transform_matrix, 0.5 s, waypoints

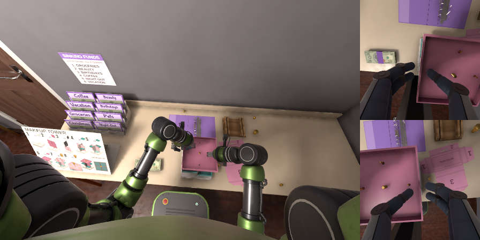R 337 -161 238, 26 -1 -96, 0 -100 1, 24, tips 0 -22 146, 12 19 146, -12 19 146. L 364 9 236, 4 -1 -100, 0 -100 1, 24, tips 0 22 146, 12 -19 146, -12 -19 146. Base. Camera 98 4 971, 50 4 -87, 7 -100 0
right matrix: 0.965 -0.001 0.263 0.337 0.002 -1.000 -0.009 -0.161 0.263 0.010 -0.965 0.238; gripper: 0.024; thumb: 0.000 -0.022 0.146; index: 0.012 0.019 0.146; middle: -0.012 0.019 0.146
left matrix: 0.999 0.003 0.041 0.364 0.003 -1.000 -0.009 0.009 0.041 0.009 -0.999 0.236; gripper: 0.024; thumb: 0.000 0.022 0.146; index: 0.012 -0.019 0.146; middle: -0.012 -0.019 0.146
base: 0.000 0.000 0.000

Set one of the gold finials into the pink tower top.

right matrix: 0.943 0.097 0.317 0.422 0.120 -0.991 -0.056 -0.215 0.309 0.091 -0.947 0.237; gripper: 0.033; thumb: 0.000 -0.025 0.145; index: 0.012 0.024 0.146; middle: -0.012 0.024 0.147
left matrix: 0.925 -0.041 0.377 0.437 -0.036 -0.999 -0.020 0.098 0.377 0.005 -0.926 0.279; gripper: 0.033; thumb: 0.000 0.026 0.145; index: 0.012 -0.025 0.146; middle: -0.012 -0.024 0.147
